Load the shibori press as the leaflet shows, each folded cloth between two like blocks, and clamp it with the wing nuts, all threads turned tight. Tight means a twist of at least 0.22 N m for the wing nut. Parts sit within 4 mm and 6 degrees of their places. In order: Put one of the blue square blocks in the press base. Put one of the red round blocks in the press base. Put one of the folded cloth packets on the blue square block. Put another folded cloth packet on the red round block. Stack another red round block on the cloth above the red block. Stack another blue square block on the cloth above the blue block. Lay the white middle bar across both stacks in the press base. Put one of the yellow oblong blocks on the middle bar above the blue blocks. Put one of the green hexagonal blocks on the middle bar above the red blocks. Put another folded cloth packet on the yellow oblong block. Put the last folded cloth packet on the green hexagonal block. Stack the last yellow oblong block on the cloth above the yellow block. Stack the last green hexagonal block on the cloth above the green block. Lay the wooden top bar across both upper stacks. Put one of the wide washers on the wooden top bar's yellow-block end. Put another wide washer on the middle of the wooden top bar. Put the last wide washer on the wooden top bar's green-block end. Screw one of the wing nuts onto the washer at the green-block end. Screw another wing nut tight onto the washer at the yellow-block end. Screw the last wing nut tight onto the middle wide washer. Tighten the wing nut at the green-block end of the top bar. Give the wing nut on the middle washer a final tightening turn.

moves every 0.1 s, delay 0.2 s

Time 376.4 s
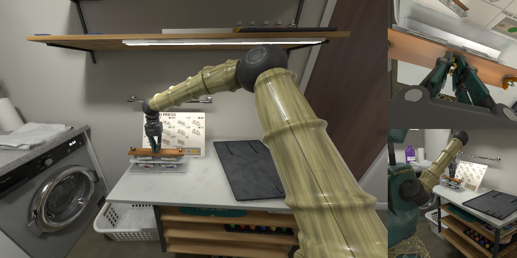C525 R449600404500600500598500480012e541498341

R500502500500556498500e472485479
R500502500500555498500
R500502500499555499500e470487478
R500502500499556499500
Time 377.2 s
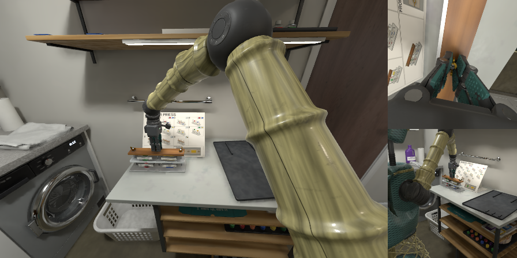C525 R449599404499600499471499404012e517487322

R500502500500521499500
hold
hold
hold
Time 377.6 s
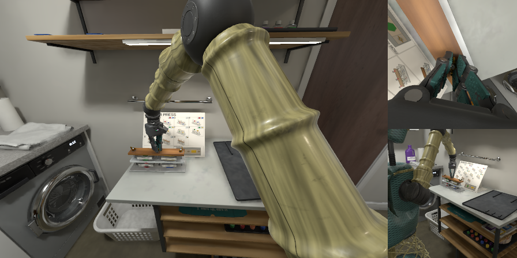C525 R449599404499600499429499430012e510486317

R500500500500500500500
hold
hold
hold
R500501500500497500534
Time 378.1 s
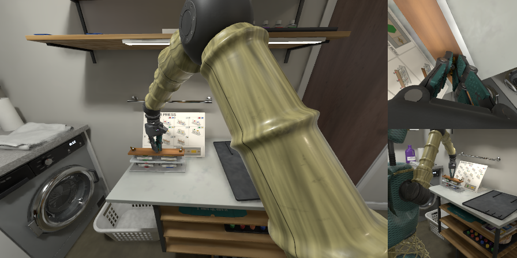C525 R449599404499600499428499431012e510485316

R500502500500491499500
R500502500500472499500
R499501500500452500500e529504521
R500499500500443501500
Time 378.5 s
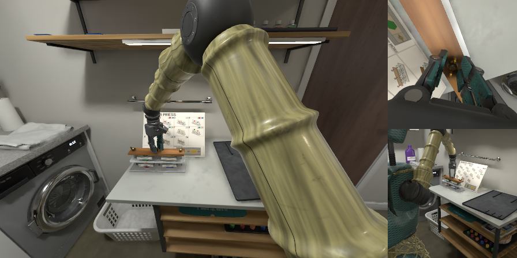C525 R450600404500600499443499418046e512486319

R501499500500441501500e536509525
R499500499500442501500
R499500500500442501500e532514524
R500499500500441500500
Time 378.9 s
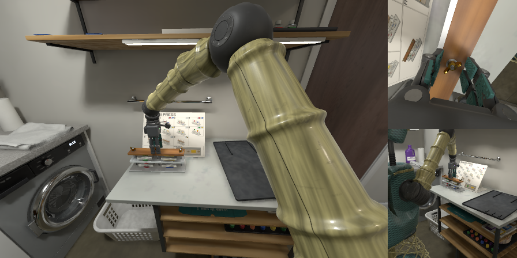C525 R449600404500600499526499403046e527490329

R501500500500441500500e529517523
R500500499501442501500
R500500500500442501500e527519522
R500499500500442500500
